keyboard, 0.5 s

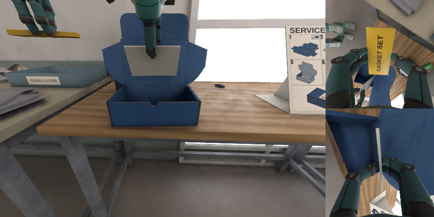R -25 6 348, -1 79 62, -1 -62 79, 0, tips 0 -7 144, 12 9 146, -12 10 146. L -269 -41 339, 0 100 0, -37 0 93, 51, tips 0 34 145, 12 -34 147, -12 -34 147. Base. Head -1 26. Camera 196, 0 44 90, 100 0 0

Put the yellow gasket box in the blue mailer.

R> f22 w12 L> x15
